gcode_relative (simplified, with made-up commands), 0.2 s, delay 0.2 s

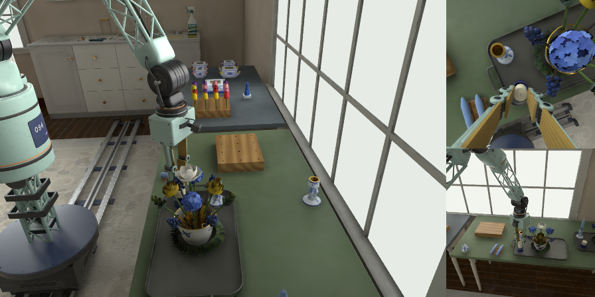R 742 -415 97, -1 1 -100, -52 -86 0, 34. Base. Camera 849 -1296 689, 4 88 -48, 100 -6 -3

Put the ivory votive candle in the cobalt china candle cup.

G91 G1 X0.6 Y0.0 Z-4.6 A0.0 B0.0 C0.0 S28.7
